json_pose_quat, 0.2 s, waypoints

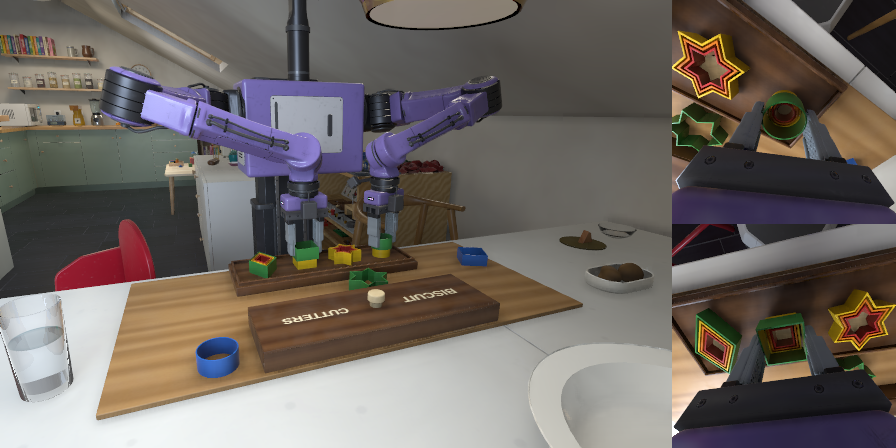R 345 -82 72, 0 0 -100, 1 100 0, 51. L 349 116 71, 0 0 -100, -37 93 0, 52. Base. Camera 1150 -332 366, -89 36 -27, 37 93 1
{"right": {"position": [0.345, -0.082, 0.072], "rotation": [0.001, -0.005, -1.000, -0.001], "gripper": 0.051}, "left": {"position": [0.349, 0.116, 0.071], "rotation": [0.000, -0.190, 0.982, 0.000], "gripper": 0.052}, "base": [0.000, 0.000, 0.000]}

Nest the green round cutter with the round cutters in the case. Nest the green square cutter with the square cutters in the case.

{"right": {"position": [0.346, -0.082, 0.053], "rotation": [0.001, -0.006, -1.000, -0.001], "gripper": 0.049}, "left": {"position": [0.349, 0.116, 0.052], "rotation": [0.001, -0.189, 0.982, 0.000], "gripper": 0.049}}
